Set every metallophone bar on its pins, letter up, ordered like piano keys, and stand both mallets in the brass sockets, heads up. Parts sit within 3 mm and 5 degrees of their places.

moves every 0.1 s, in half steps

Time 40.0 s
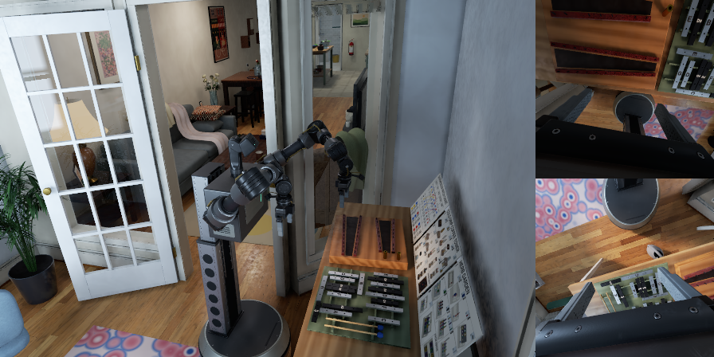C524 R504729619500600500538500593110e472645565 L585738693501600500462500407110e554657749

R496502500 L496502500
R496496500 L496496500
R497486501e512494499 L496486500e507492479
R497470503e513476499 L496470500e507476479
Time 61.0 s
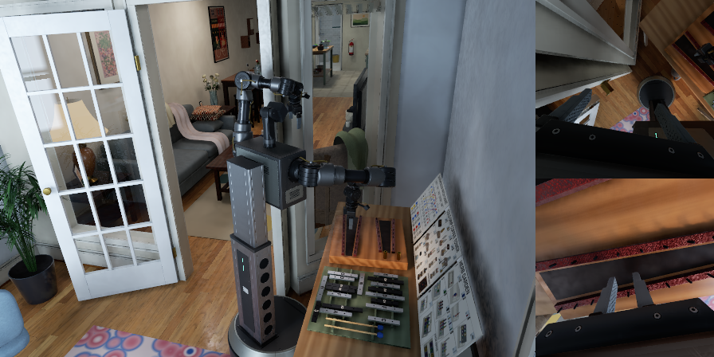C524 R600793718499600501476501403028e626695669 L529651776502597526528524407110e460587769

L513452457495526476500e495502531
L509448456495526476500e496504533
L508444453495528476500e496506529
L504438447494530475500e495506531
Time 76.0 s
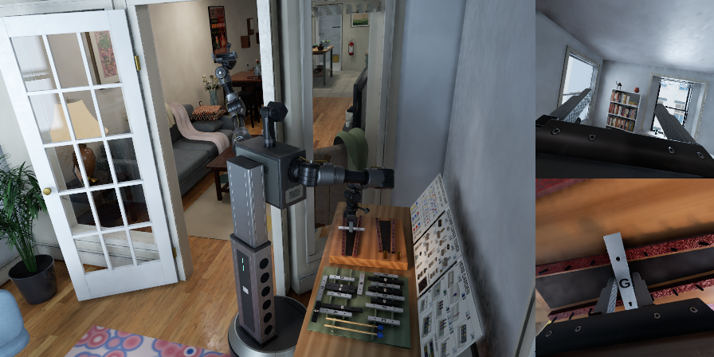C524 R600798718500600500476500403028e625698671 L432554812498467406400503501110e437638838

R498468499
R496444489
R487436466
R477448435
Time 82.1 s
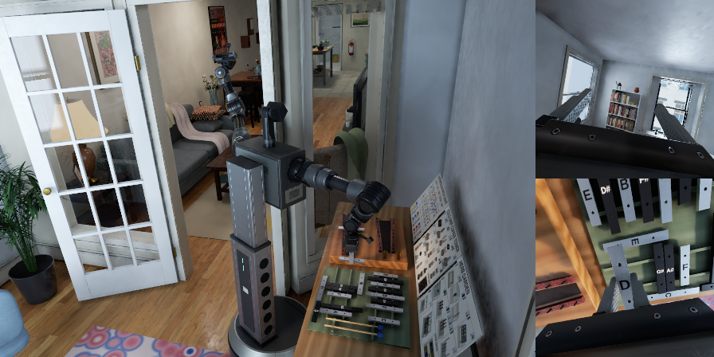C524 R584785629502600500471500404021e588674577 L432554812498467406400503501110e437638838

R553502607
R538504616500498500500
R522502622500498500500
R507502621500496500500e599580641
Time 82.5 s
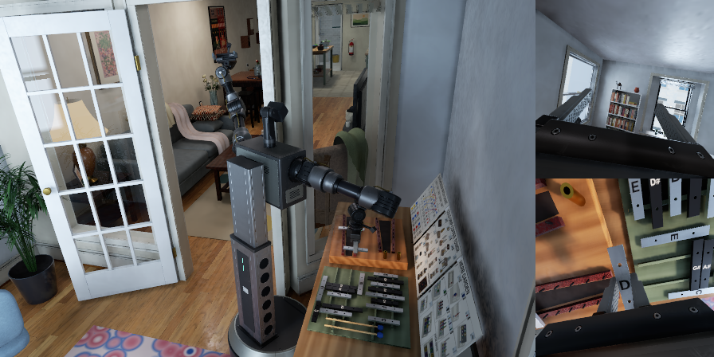C524 R592785652501600500472500404021e605691593 L433554812498467406400503501110e437638838

R493502624499496502500e599554665
R485504621499496502500e589526678
R487514612499496502500e571506670
R494528596e548498642
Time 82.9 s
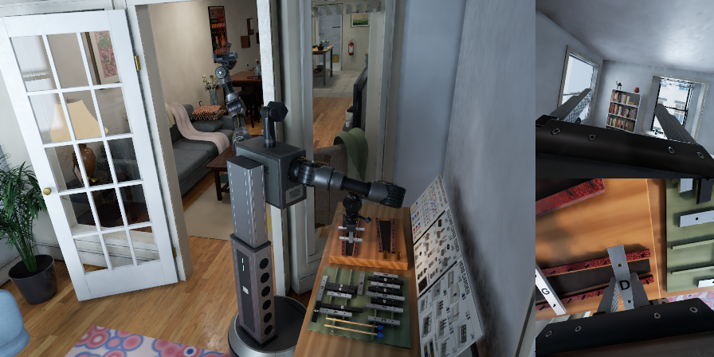C524 R591786675500600500475500403021e622699624 L433554813498467406400503501110e437638838

R500540564500498500500e527498597
R501546531e510508551
R499532506
hold
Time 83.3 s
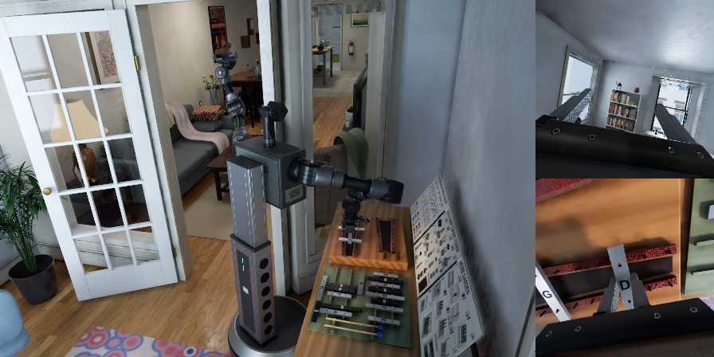C524 R591793682500600500476500403021e625700637 L432554812498467406400503501110e437638838

hold
hold
hold
hold
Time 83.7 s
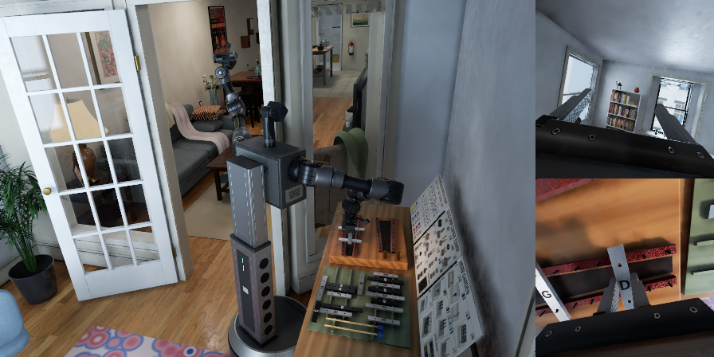C524 R591793682500600500476500403021e625700636 L432554813498467406400503501110e437638838

hold
R495500496
hold
hold
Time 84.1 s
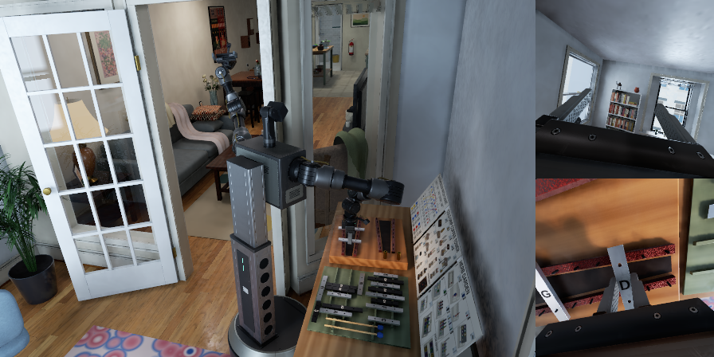C524 R591793681500600500476500403021e624700636 L432554812498467406400503501110e437638838

hold
R498502499
R498506499501500498500
R499510497
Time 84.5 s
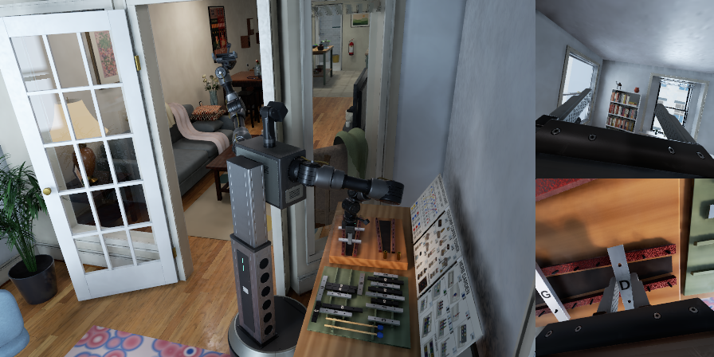C524 R591794681501600500476500403021e624700636 L432554812498467406400503501110e437638838

R499512497499500497500
R498514499
R497514501
R498514499
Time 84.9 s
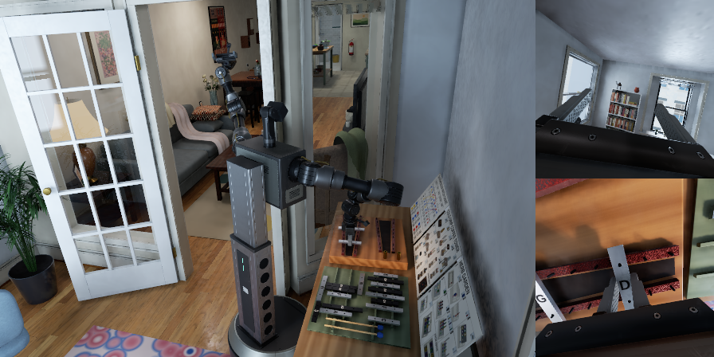C524 R591796681501600499476500403021e624702637 L432554812498467406400503501110e437638838

R498512499
R496512498
R496510498
hold
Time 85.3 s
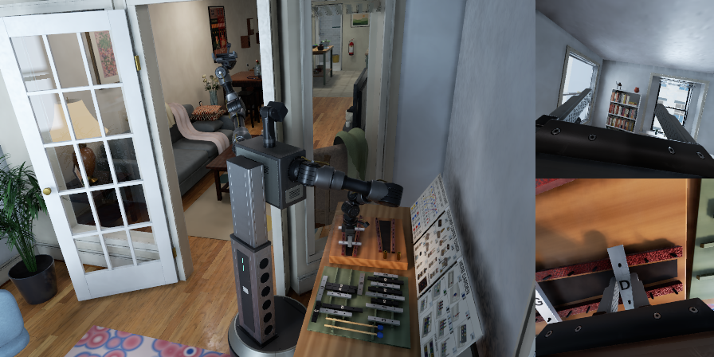C524 R591798681502600500476500403021e624703637 L432554812498467406400503501110e437638838

hold
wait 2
R498500499500500500500
hold
hold
